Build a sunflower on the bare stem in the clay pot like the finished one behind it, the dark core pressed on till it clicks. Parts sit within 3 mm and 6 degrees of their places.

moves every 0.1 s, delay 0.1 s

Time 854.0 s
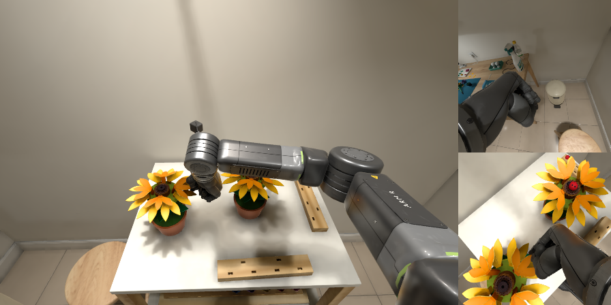C540 R475622356437577512574555538000t521544581i518546624m506543575r490540566l478539560e563576327 L322591306487594531591499541000t521456580i518453624m506456574r490460567l478461560e365559224 E484539

R501499500
hold
hold
hold
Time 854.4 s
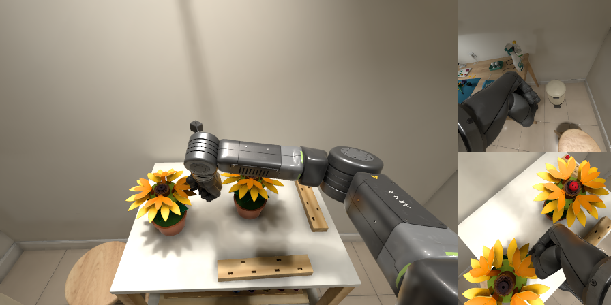C540 R475622357437577512574555538000t521544581i518546624m506543575r490540566l478539560e563576327 L322591306487594531591499541000t521456580i518453624m506456574r490460567l478461560e365559224 E484539

hold
hold
hold
hold
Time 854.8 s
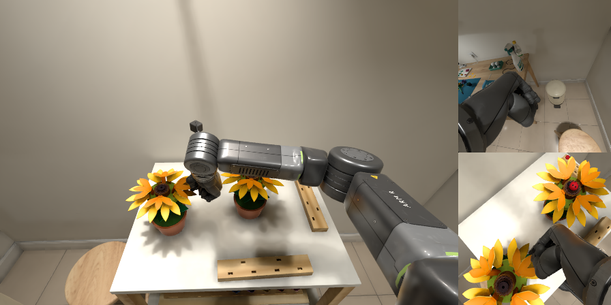C540 R475622357437577512574555538000t521544581i518546624m506543575r490540566l478539560e563576327 L322591306487594531591499541000t521456580i518453624m506456574r490460567l478461560e365559224 E484539

hold
hold
hold
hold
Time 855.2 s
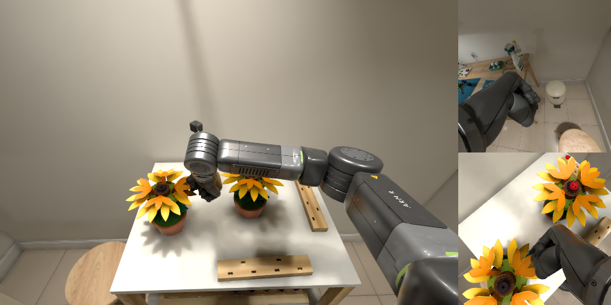C540 R475622357437577512574555538000t521544581i518546624m506543575r490540566l478539560e563576327 L322591306487594531591499541000t521456580i518453624m506456574r490460567l478461560e365559224 E484539

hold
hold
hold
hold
